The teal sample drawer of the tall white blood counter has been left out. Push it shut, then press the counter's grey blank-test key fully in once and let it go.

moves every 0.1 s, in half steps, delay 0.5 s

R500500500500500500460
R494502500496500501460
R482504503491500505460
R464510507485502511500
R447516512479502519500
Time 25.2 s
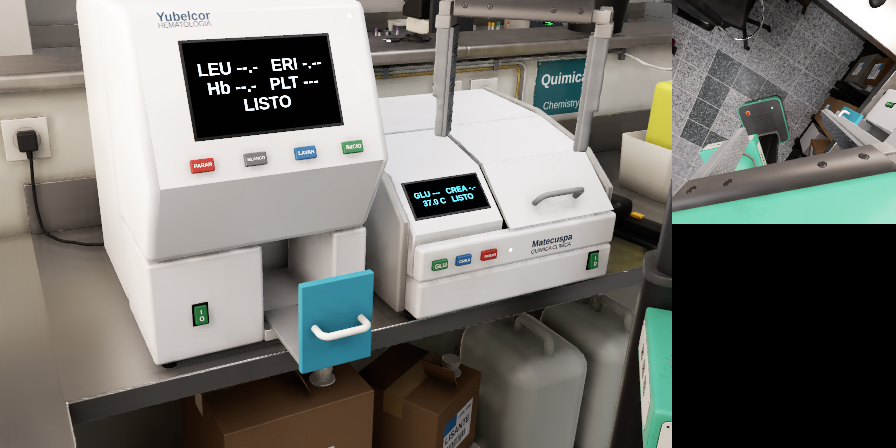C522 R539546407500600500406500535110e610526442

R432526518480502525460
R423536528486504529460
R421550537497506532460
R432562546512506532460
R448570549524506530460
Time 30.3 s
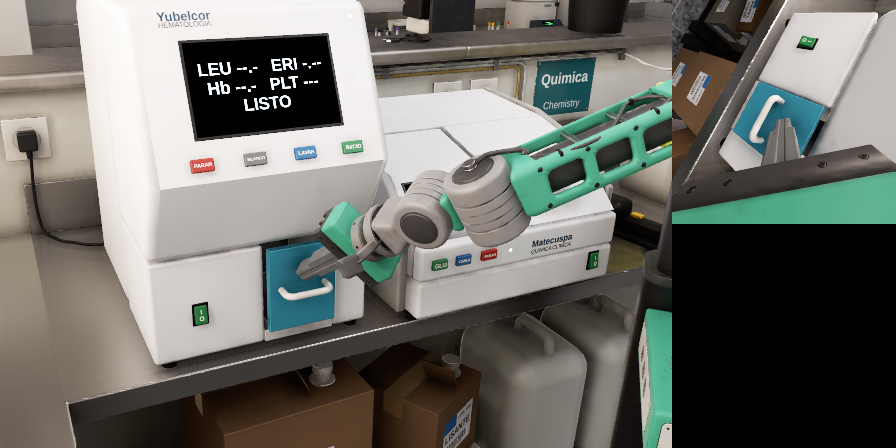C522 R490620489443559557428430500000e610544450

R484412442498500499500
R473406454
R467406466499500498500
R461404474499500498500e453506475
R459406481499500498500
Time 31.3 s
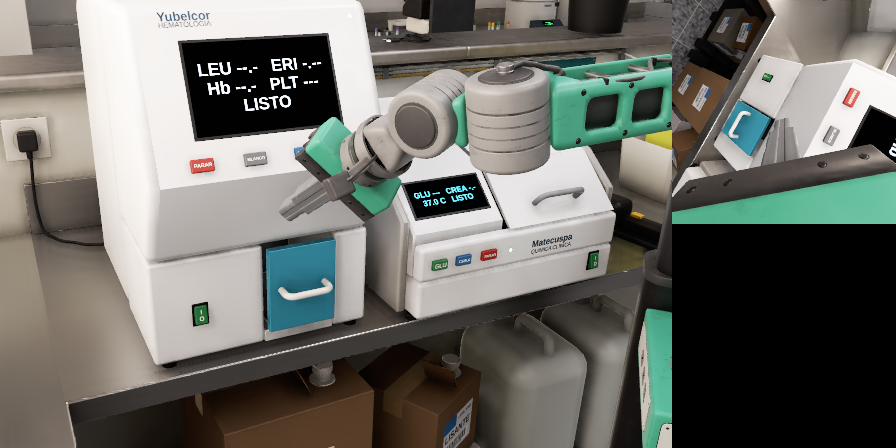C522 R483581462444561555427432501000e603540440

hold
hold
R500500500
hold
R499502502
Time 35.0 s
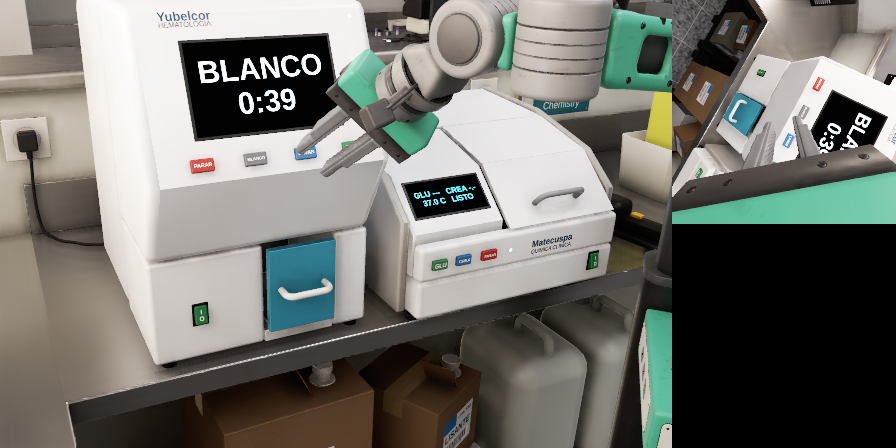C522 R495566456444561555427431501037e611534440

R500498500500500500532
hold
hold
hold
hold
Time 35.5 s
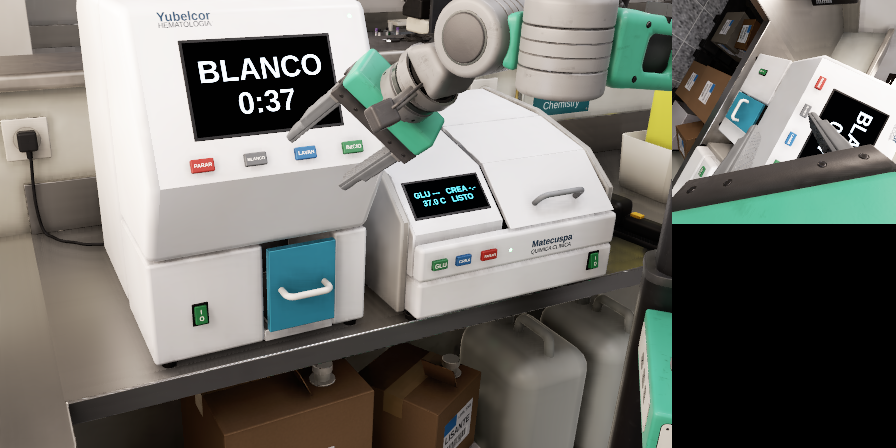C522 R495566456444562555427432502078e611534440

hold
hold
hold
hold
hold
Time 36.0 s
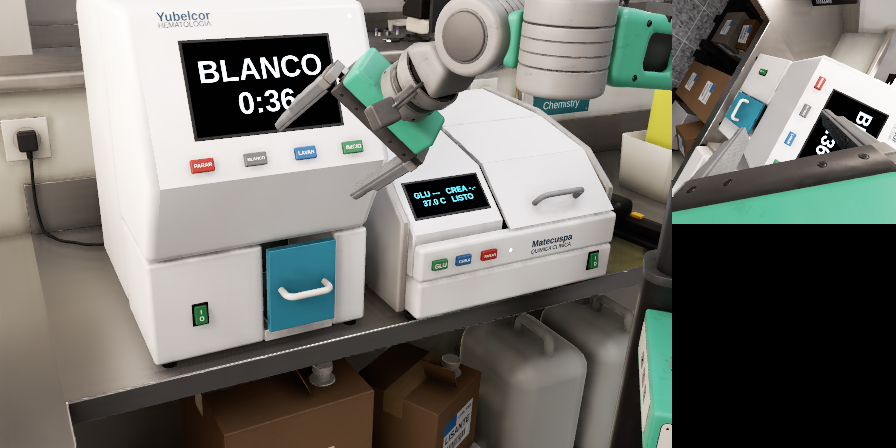C522 R495566456444562555427432502110e611534440

hold
hold
hold
hold
hold
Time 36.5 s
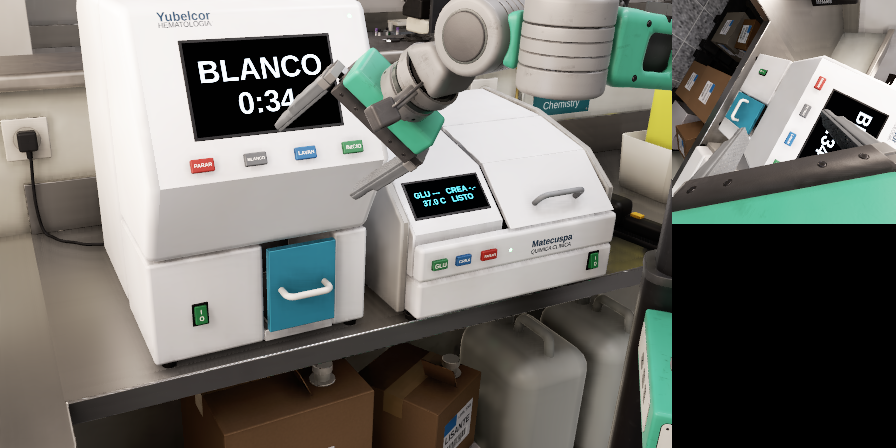C522 R495566456444562555427432502110e611534440

hold
hold
hold
hold
hold
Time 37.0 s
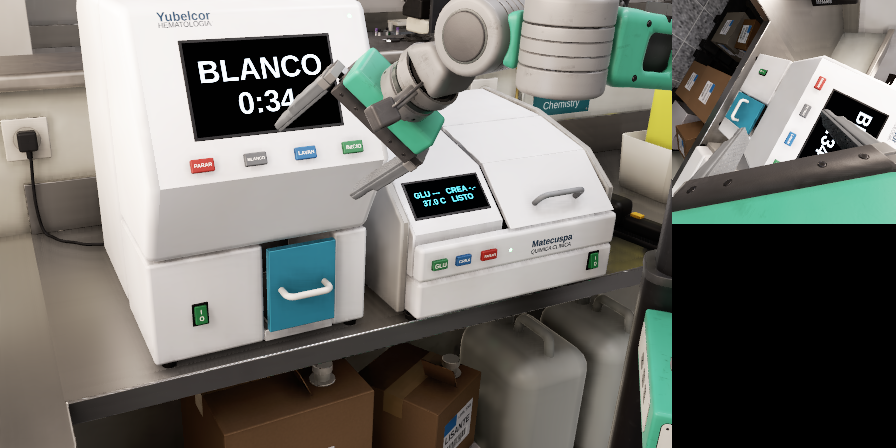C522 R495566456444562555427432502110e611534440

done
